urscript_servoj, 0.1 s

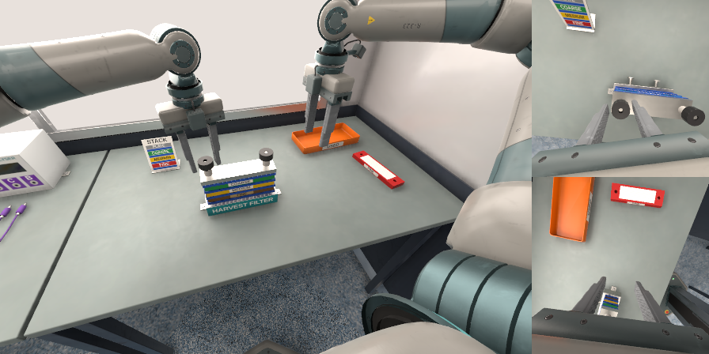R joints 139 59 -129 111 -67 87 137, 516 -384 210, 0 0 -100, -100 6 0, 66. L joints 104 5 -90 86 104 -92 -96, 577 -82 173, 0 -1 -100, 7 -100 1, 53. Torso joints 589. Base. Head -26 43. Camera 130 -39 519, 65 -32 -69, -44 -90 0
servoj([2.4270, 1.0223, -2.2450, 1.9379, -1.1615, 1.5179, 2.3878]) # right
rq_move(123) # right
servoj([1.8227, 0.0953, -1.5684, 1.4958, 1.8157, -1.6073, -1.6695]) # left
rq_move(149) # left
set_torso([0.589])
set_base([0.000, 0.000, 0.0000])
set_head([-0.4566, 0.7516])

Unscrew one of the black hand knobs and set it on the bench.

servoj([1.7902, 0.0918, -1.5237, 1.4902, 1.7855, -1.6484, -2.3178]) # left
set_base([0.000, 0.000, 0.0004])
